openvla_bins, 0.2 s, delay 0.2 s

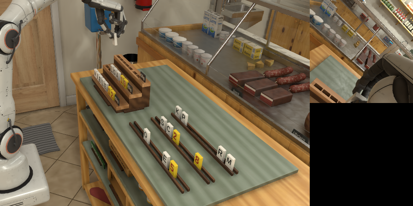R -185 -316 1475, 15 86 49, 87 -35 35, 7, tips 21 51 176, 33 79 178, 8 79 177, -14 60 80, -31 59 72. Base. Camera 784, 6 -86 -51

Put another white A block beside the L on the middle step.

120 154 153 128 128 128 0 128 128 128 128 128 128 128 128 128 128 128 128 128 128 128 128 128 128
